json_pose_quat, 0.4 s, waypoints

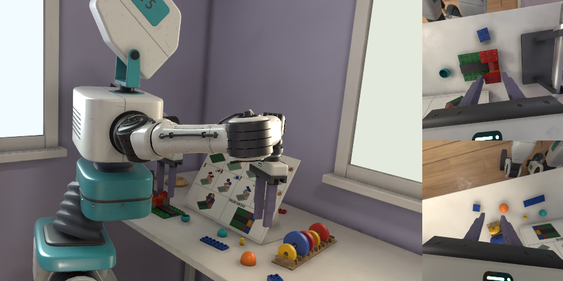R 389 -281 156, 0 0 -100, 6 100 0, 46. L 296 271 59, 0 0 -100, -31 95 0, 56. Base. Camera -228 -1257 584, 41 89 -19, 91 -40 7
{"right": {"position": [0.389, -0.281, 0.156], "rotation": [0.001, 0.030, 1.000, -0.002], "gripper": 0.046}, "left": {"position": [0.296, 0.271, 0.059], "rotation": [0.000, -0.157, 0.988, 0.002], "gripper": 0.056}, "base": [0.000, 0.000, 0.000]}

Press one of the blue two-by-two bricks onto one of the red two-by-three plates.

{"right": {"position": [0.396, -0.343, 0.100], "rotation": [0.001, 0.035, 0.999, -0.002]}, "left": {"position": [0.361, 0.319, 0.105], "rotation": [0.002, 0.059, 0.998, 0.001], "gripper": 0.046}}
